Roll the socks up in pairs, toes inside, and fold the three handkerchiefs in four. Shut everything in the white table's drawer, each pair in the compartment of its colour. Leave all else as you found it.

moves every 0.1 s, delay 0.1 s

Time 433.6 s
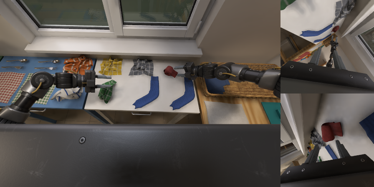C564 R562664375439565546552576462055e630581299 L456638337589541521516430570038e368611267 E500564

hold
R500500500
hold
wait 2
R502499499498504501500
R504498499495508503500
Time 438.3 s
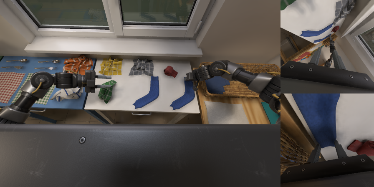C564 R589680369501591540400500502046e626590297 L456638336589541521516430570038e368611266 E500564

R500500500500500500509
hold
hold
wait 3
R500501500
R500502501500500500495
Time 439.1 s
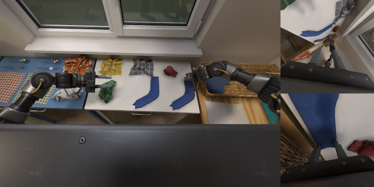C564 R589682369501592540400499503045e626591297 L456638337589541521516430570038e368611267 E500564

R500503501
hold
R500502500500500500495
R500502501
R500503501500500500497
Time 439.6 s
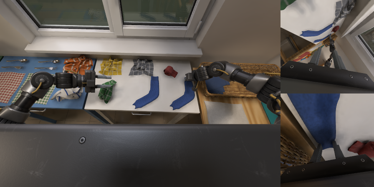C564 R589682369501592540400500503035e625591297 L456638337589541521516430570038e368611267 E500564

hold
R500502500
R500503500500500500495
hold
R500503500500500500495
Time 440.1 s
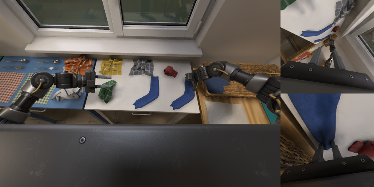C564 R589683370501591540400500503027e625592297 L456638337589541521516430570038e368611267 E500564

hold
hold
hold
R500503500500500500495
hold
R500503500500500500495
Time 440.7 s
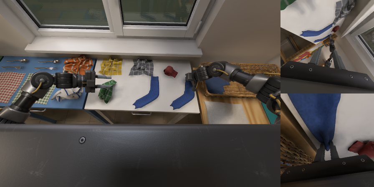C564 R589682370501591541400500503017e625592297 L456638337589541521516430570038e368611267 E500564

hold
R500503500499500500497
hold
R500503500500500500497
hold
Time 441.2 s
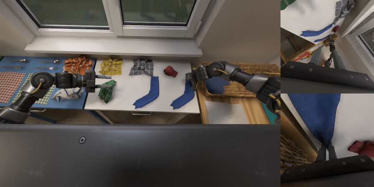C564 R589683370501591541400500503010e625592298 L456638337589541521516430570038e368611267 E500564

R500503499500500501497
hold
R500503500499500500500
R500503500499500500505
hold
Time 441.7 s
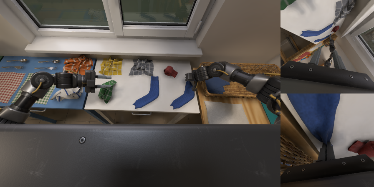C564 R589682370501591541400500503004e625592297 L456638337589541521516430570038e368611267 E500564

hold
hold
hold
R500494498501499500500
R500483495502498500500
R499472494503497500500
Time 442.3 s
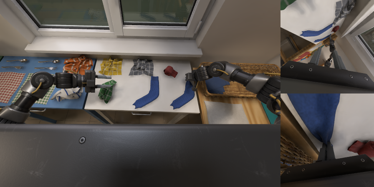C564 R589682369501591541400500503004e626591297 L456638337589541521516430570038e368611267 E500564

R497466493504497499500
R496464491505496500500
R495464491505494500500
R494465491506493501500
R493465490508491502500e518481485
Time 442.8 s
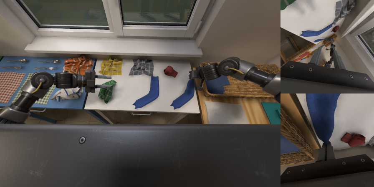C564 R588664365498588548400500496004e634584291 L456638337589541521516430570038e368611267 E500564

R491465489508491502500
R489465489508491501500
R487465489508490501500
R486466490508490502500
R484466491508490503500
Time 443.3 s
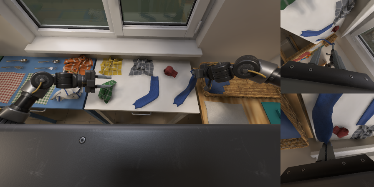C564 R582646359487580559402500479004e643575283 L456638337589541521516430570038e368611267 E500564

R482467492508489503500
R479467494508489503500
R477468496507489503500
R475470496506489503500
R474471497506490503500
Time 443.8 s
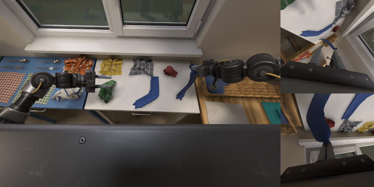C564 R573629356473571566407499463004e647570278 L456638337589541521516430570038e368611267 E500564

R472472497506490504500
R470475497505490504500
R467477497505489504500
R465481496506489503500e495501512
R464487494506490503500
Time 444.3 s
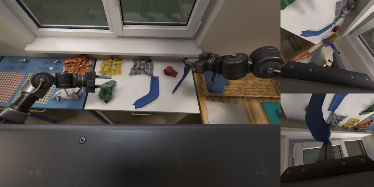C564 R558615354457562566416499446004e646570281 L456638337589541521516430570038e368611267 E500564

R463492493505491503500
R463497491503493503500
R463499488502495502500
R464500487501496501500
R465500487501496501500
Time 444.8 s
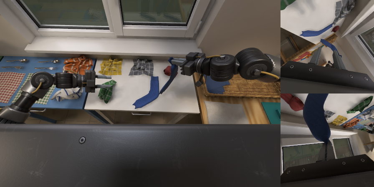C564 R539610350444554563426500433004e639575290 L456638337589541521516430570038e368611267 E500564

R465500487501497501500
R465500486501497501500
R465499485501496501500
R465500485501496502500
R465500485502496502500
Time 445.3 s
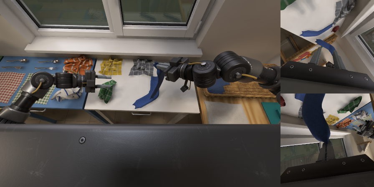C564 R520610343439551560430500429004e627583302 L456638337589541521516430570038e368611267 E500564

R467502485502496501500
R478511490500499500500
R489522496498504498500e484521498
R497531500497507497500e488527489
R501536503496508496500e489534481
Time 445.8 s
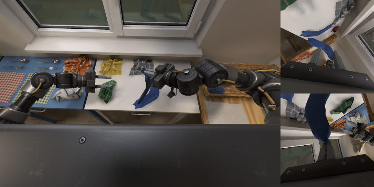C564 R504614336437550559432500427004e614594306 L456638337589541521516430570038e368611266 E500564

R505536506495511496500e489529484
R508533509494514496500e487515495
R512530514493515495500e488501509
R515528519492515495500e486492518
R518528522492515495500e484490521
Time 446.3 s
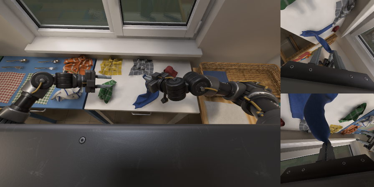C564 R507632341454561565418499443004e608604302 L456638337589541521516430570038e368611267 E500564

R519527523492515495500e481496518
R519528523492515495500e479502512
R517529522492514495500e479506507
R515530521491513496500e482507504
R513531520490512498500e485506503
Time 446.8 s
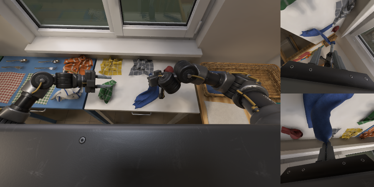C564 R516647353477573565406500466004e599603309 L456638337589541521516430570038e368611267 E500564

R512531520491512498500e486504503
R511530520491511498500
R510530519491511498500
R509531517491511498500
R507531516490510499500
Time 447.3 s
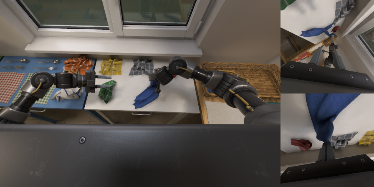C564 R523663363493584554401499488004e591605311 L456638337589541521516430570038e368611266 E500564

R505531516490509500500
R503525512493507500500
R502517507496504500500
R501508503498502500500
hold
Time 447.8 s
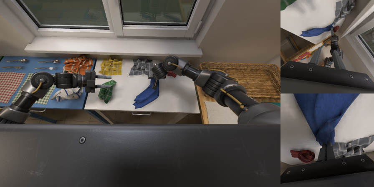C564 R525678370501591541400500502004e582606312 L456638336589541521516430570038e368611266 E500564

hold
hold
hold
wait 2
R500503501500500500490e499497503
R500505501500500500540
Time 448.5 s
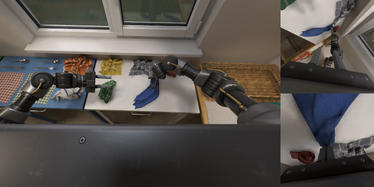C564 R525678371501591541400500503004e581606313 L456638337589541521516430570038e368611267 E500564

R500505501500500500540
R500505500500501500540
R500503500500501500540
R500501500500500500540
R500500500500500500538
